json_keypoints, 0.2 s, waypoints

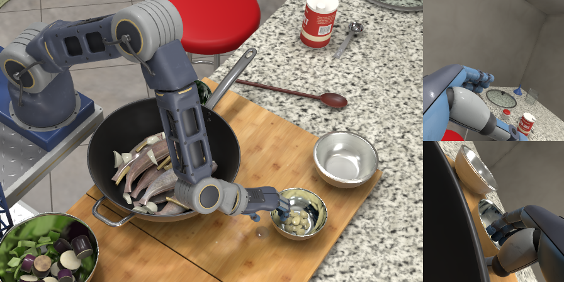R 277 -700 63, 25 -21 -95, 72 -61 32, 37, tips 13 12 105, 18 62 105, 3 62 105, -10 63 102. L 606 64 487, 4 -95 -32, -98 2 -19, 81, tips 13 10 103, 18 -89 104, 3 -89 105, -11 -90 102. Camera -509 -1034 1307, 54 34 -77, 57 -82 5
{"right": {"points": [247.8, -675.1, 176.8, 257.0, -682.9, 54.1, 298.0, -717.9, 72.6], "thumb": [12.8, 12.1, 104.8], "index": [17.6, 61.5, 105.5], "middle": [3.5, 61.8, 105.2], "ring": [-10.4, 62.7, 102.4]}, "left": {"points": [600.8, 177.9, 525.5, 556.5, 65.4, 477.4, 655.2, 63.3, 496.7], "thumb": [12.6, 10.3, 103.3], "index": [17.8, -89.0, 104.3], "middle": [3.3, -89.5, 105.3], "ring": [-10.6, -90.1, 102.1]}}

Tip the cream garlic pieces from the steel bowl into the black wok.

{"right": {"points": [248.7, -675.6, 170.9, 261.2, -686.0, 49.6, 295.7, -715.6, 65.3], "thumb": [12.8, 17.1, 104.8], "index": [17.6, 55.5, 105.5], "middle": [3.4, 56.9, 105.2], "ring": [-10.4, 57.7, 102.4]}, "left": {"points": [600.6, 178.1, 525.5, 556.4, 65.6, 477.4, 655.1, 63.5, 496.8]}}
